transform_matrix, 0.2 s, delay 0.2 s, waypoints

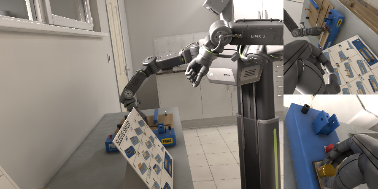R 454 -264 84, 0 0 -100, -25 97 0, 15, tips 7 25 104, 21 51 105, 5 53 105, -9 36 47, -18 35 43. L 471 268 368, 57 -2 -82, 34 92 21, 0, tips 15 -31 91, 16 -48 92, 6 -37 62, -8 -34 56, -18 -33 50. Base. Camera 1009 1032 535, -40 -90 -18, -90 42 -13
right matrix: -0.968 -0.249 -0.004 0.454 -0.249 0.968 -0.002 -0.264 0.004 -0.001 -1.000 0.084; gripper: 0.015; thumb: 0.007 0.025 0.104; index: 0.021 0.051 0.105; middle: 0.005 0.053 0.105; ring: -0.009 0.036 0.047; little: -0.018 0.035 0.043
left matrix: -0.748 0.338 0.571 0.471 0.397 0.918 -0.023 0.268 -0.532 0.209 -0.821 0.368; gripper: 0.000; thumb: 0.015 -0.031 0.091; index: 0.016 -0.048 0.092; middle: 0.006 -0.037 0.062; ring: -0.008 -0.034 0.056; little: -0.018 -0.033 0.050
base: 0.000 0.000 0.000

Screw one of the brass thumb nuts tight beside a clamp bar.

right matrix: -0.995 -0.095 -0.005 0.455 -0.095 0.996 -0.001 -0.263 0.005 0.000 -1.000 0.083; gripper: 0.001; thumb: 0.019 0.051 0.093; index: 0.019 0.041 0.101; middle: 0.004 0.040 0.099; little: -0.018 0.034 0.044
left matrix: -0.752 0.329 0.571 0.471 0.390 0.921 -0.018 0.269 -0.532 0.210 -0.820 0.368; middle: 0.005 -0.036 0.063; ring: -0.008 -0.034 0.055
